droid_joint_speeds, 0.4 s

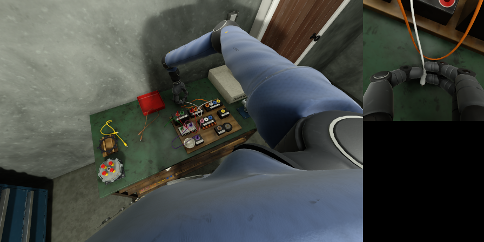R joints 80 24 -125 60 -70 16 18, 799 -337 840, -31 -12 -94, -35 94 0, 2, tips 0 -12 156, 15 10 158, -15 15 159. Torso joints 942. Base. Head -24 58. Camera 124 -34 1743, 48 -21 -85, -40 -92 0

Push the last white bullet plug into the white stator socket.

[0.20, 0.42, 0.20, 0.60, 0.16, -0.18, 0.56, 1.00, 0.000, 0.003, 0.000, 0.000, -0.003, 0.000, 0.000, 0.000, 0.000, 0.001, 0.000, 0.000, -0.003, 0.00, 0.00]
